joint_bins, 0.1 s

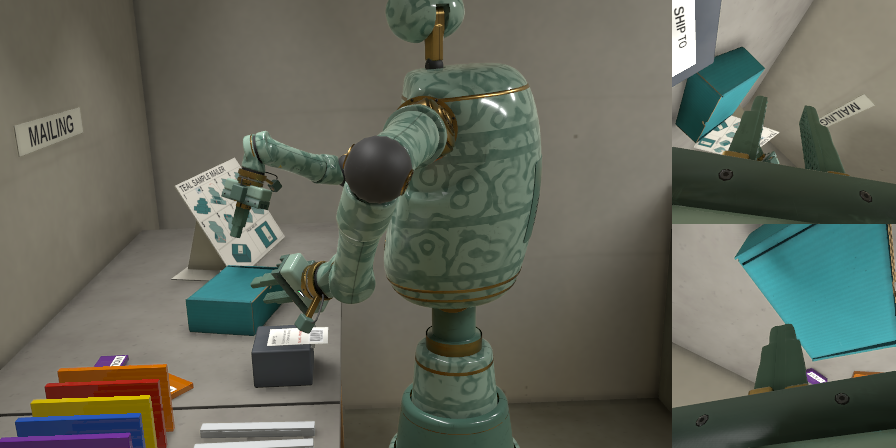R joints 54 18 -50 94 84 -112 17, 522 -53 181, 27 25 -93, -93 31 -19, 0. L joints -23 95 -40 136 -61 -56 89, 331 306 174, 89 -36 -29, 41 35 84, 32. Torso joints 433. Base. Camera -98 1493 634, 23 -94 -26, -97 -22 -5

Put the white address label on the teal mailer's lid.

128 128 128 128 128 128 128 0 122 130 118 129 122 113 121 73 128 128 128 128
